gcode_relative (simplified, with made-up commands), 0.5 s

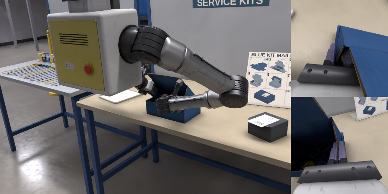R 438 -106 914, 99 0 -17, 0 -100 -1, 2. L 450 110 923, 78 1 -63, 2 -100 1, 26. Base. Camera -694 -838 1416, 71 62 -33, 64 -77 -7

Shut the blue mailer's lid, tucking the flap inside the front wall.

T1 G91 G1 X0.6 Y-0.1 Z0.0 A0.2 B-0.2 C0.0 S0.2
T2 G91 G1 X-28.6 Y28.0 Z35.5 A5.6 B5.6 C-10.8 S30.3
